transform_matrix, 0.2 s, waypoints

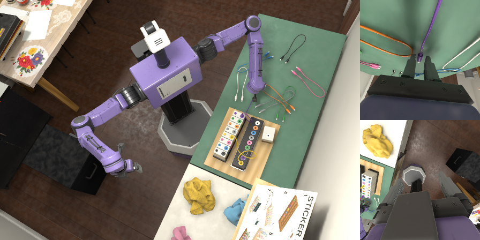R 442 -419 1209, 0 0 -100, -36 -93 0, 94. L 274 467 846, -32 44 -84, -82 -58 0, 25. Base. Camera 901 -167 2490, -39 6 -92, 51 84 -17
right matrix: 0.933 -0.360 0.000 0.442 -0.360 -0.933 0.001 -0.419 0.000 -0.001 -1.000 1.209; gripper: 0.094
left matrix: 0.485 -0.815 -0.317 0.274 -0.684 -0.579 0.444 0.467 -0.545 0.001 -0.838 0.846; gripper: 0.025
base: 0.000 0.000 0.000

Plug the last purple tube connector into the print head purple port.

right matrix: 0.933 -0.360 0.000 0.441 -0.360 -0.933 0.001 -0.419 -0.001 -0.001 -1.000 1.209
left matrix: 0.468 -0.820 -0.331 0.275 -0.670 -0.573 0.472 0.468 -0.576 0.001 -0.817 0.836
